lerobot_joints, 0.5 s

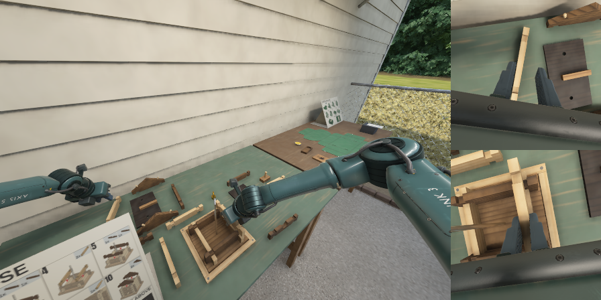R joints 94 30 -123 106 -127 42 67, 493 -70 91, 42 26 -87, 51 -86 -1, 13. L joints 95 54 -123 73 -96 38 35, 615 434 119, 49 7 -87, 14 -99 0, 32. Torso joints 497. Base. Head -7 30. Camera 119 -10 600, 86 -10 -50, -12 -99 0
{"right_j1.pos": 93.7, "right_j2.pos": 29.7, "right_j3.pos": -123.4, "right_j4.pos": 105.8, "right_j5.pos": -127.5, "right_j6.pos": 41.6, "right_j7.pos": 67.1, "right_grip.pos": 12, "left_j1.pos": 95.2, "left_j2.pos": 54.0, "left_j3.pos": -122.9, "left_j4.pos": 72.7, "left_j5.pos": -96.0, "left_j6.pos": 37.6, "left_j7.pos": 34.8, "left_grip.pos": 29, "t1.pos": 497.0, "forward.pos": 0.0, "left.pos": 0.0, "turn_left.pos": 0.0, "pan.pos": -6.8, "tilt.pos": 29.7}

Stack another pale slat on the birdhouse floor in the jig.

{"right_j1.pos": 93.7, "right_j2.pos": 29.7, "right_j3.pos": -123.4, "right_j4.pos": 105.8, "right_j5.pos": -127.5, "right_j6.pos": 41.6, "right_j7.pos": 67.1, "right_grip.pos": 0, "left_j1.pos": 90.5, "left_j2.pos": 51.4, "left_j3.pos": -123.4, "left_j4.pos": 67.3, "left_j5.pos": -95.5, "left_j6.pos": 33.1, "left_j7.pos": 35.0, "left_grip.pos": 29, "t1.pos": 497.1, "forward.pos": 0.0, "left.pos": 0.0, "turn_left.pos": 0.0, "pan.pos": -6.8, "tilt.pos": 29.7}
